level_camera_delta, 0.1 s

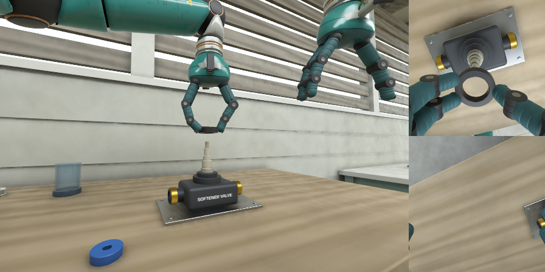R 253 -94 285, 0 100 0, -100 0 -4, 126, tips 0 -75 146, 12 74 147, -12 74 147. L 10 -40 344, 0 100 -1, 100 0 4, 32, tips 0 24 145, 12 -25 146, -12 -23 146. Base. Camera 980, 0 -5 100, 100 0 0

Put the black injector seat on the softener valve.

R500500500i500500500m500500500 L498517510500500500485t500490497i500509498m500505498 B500500500
